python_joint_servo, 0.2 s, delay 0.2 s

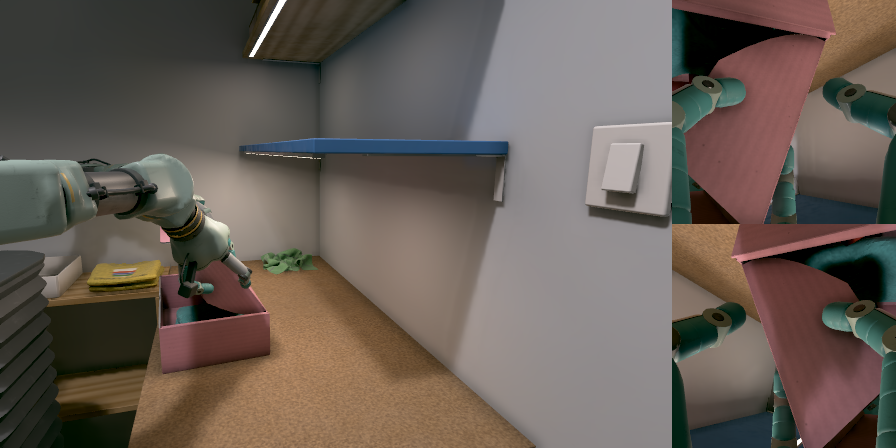R joints 97 40 -95 107 -105 51 102, 563 -38 166, 35 61 -71, -74 65 19, 62, tips 0 -39 146, 34 20 147, -34 20 147. L joints 82 74 -76 119 -107 61 92, 514 278 165, 52 -48 -71, 51 84 -19, 62, tips 0 39 147, 34 -20 147, -33 -20 147. Torso joints 264. Base. Camera 584 -784 385, 23 96 -17, 97 -23 1
right.servo_j([1.690, 0.693, -1.653, 1.861, -1.837, 0.886, 1.778])
right.gripper.move(0.062)
right.move_thumb(0.000, -0.039, 0.146)
right.move_index(0.034, 0.020, 0.147)
right.move_middle(-0.034, 0.020, 0.147)
left.servo_j([1.434, 1.294, -1.318, 2.069, -1.866, 1.063, 1.602])
left.gripper.move(0.062)
left.move_thumb(0.000, 0.039, 0.147)
left.move_index(0.034, -0.020, 0.147)
left.move_middle(-0.033, -0.020, 0.147)
torso.move(0.264)
base.move(0.000, 0.000, 0.000)

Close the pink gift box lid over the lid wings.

right.servo_j([1.681, 0.705, -1.668, 1.925, -1.956, 0.869, 1.886])
right.gripper.move(0.060)
right.move_index(0.033, 0.020, 0.147)
right.move_middle(-0.032, 0.020, 0.147)
left.servo_j([1.413, 1.312, -1.327, 2.136, -1.967, 1.031, 1.696])
left.gripper.move(0.061)
left.move_index(0.033, -0.021, 0.147)
left.move_middle(-0.031, -0.020, 0.146)
